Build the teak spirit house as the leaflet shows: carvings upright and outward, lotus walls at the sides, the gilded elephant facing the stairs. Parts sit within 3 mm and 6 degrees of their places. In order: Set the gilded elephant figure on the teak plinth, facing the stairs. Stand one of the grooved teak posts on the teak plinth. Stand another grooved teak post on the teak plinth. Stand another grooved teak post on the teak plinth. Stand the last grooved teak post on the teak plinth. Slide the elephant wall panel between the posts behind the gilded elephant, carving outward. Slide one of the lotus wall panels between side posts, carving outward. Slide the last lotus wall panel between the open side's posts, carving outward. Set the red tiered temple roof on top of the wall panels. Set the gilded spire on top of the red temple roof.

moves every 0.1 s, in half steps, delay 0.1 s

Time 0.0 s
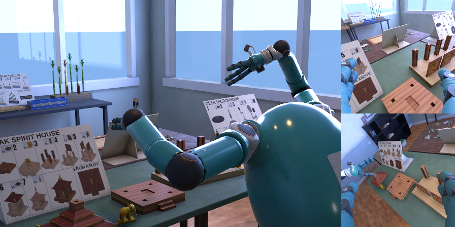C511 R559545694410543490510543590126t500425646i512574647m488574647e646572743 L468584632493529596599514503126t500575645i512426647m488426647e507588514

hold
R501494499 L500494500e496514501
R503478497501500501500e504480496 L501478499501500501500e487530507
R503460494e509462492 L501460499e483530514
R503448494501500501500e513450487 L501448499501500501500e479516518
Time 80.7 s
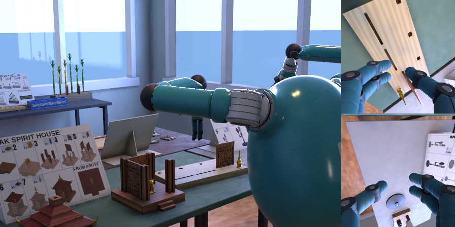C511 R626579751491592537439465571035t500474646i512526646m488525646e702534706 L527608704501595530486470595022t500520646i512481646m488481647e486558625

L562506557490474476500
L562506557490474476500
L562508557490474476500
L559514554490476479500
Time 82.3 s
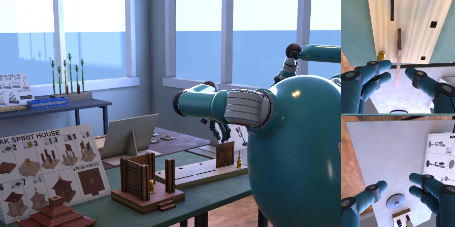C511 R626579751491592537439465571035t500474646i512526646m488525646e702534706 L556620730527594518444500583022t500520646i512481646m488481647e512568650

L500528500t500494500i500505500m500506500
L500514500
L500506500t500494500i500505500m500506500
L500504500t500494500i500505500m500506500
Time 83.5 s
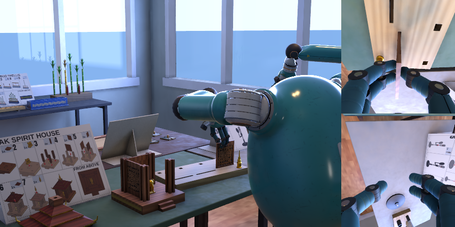C511 R626579751491592537439465571035t500474646i512526646m488525646e702534706 L555624730527594519444500583002t500510646i512491647m488491647e512571649

L500454500t500484492
L500468500
hold
L500498500
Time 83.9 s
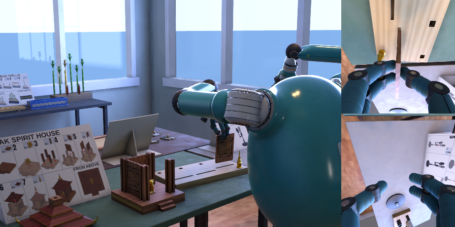C511 R626579751491592537439465571035t500474646i512526646m488525646e702534706 L556616730527594519444500583001t500509645i512491646m488491647e512566650

hold
hold
L493486490500494503500
L482466479501486504500
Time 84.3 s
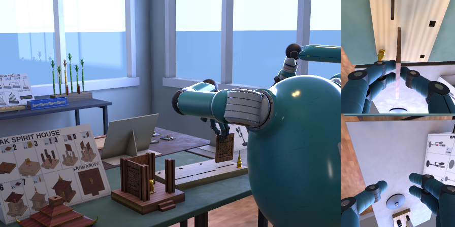C511 R626579751491592537439465571035t500474646i512526646m488525646e702534706 L555616729527595519443500582001t500509645i512491646m488491647e512566650

L465452459503474506500
L448452439503460508500
L438456426504452510500
L435460421506448509500
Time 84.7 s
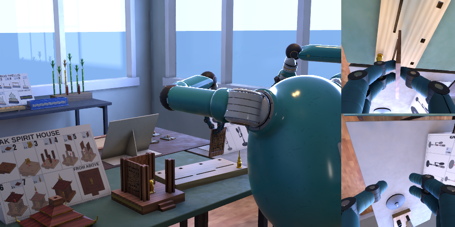C511 R626579751490592537439465571035t500474646i512526646m488525646e702534706 L546606719516595526425494566001t500509645i512491646m488491647e501561642

L435464421507446507500
L434466419507448504500
L432466421507448501500
L432468421507448499500
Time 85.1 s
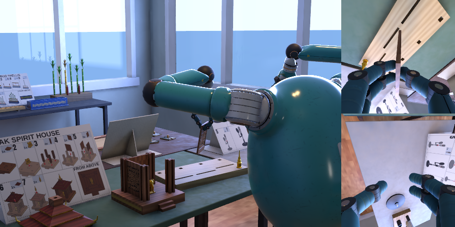C511 R626579751490592537439465571035t500474646i512526646m488525646e702534706 L531598701499594535406487532001t500509645i512491646m488491647e487554626

L432468421506448497500
L431468422504450496500
L432466423503450492500
L432466423501450490500
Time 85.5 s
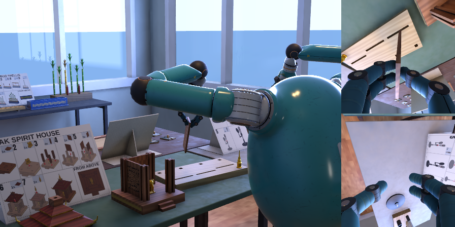C511 R626579751490592537439465571035t500474646i512526646m488525646e702534706 L516591684487592537401489493001t500509645i512491646m488491647e478550608

L431468422501450490500
L431470422500450489500e490472405
L437476428499454490500
L445484436499460493500
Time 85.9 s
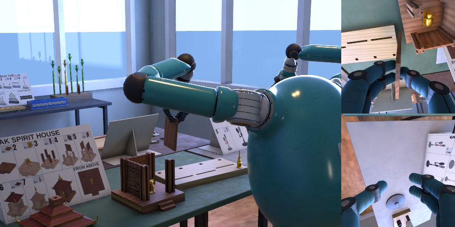C511 R626579751490592537439465571035t500474646i512526646m488525646e702534706 L501584666482593532410498456001t500509645i512491646m488491647e474545587

L458500452500468494500
L470516467501478496500
L482516482500488497500
L493508493
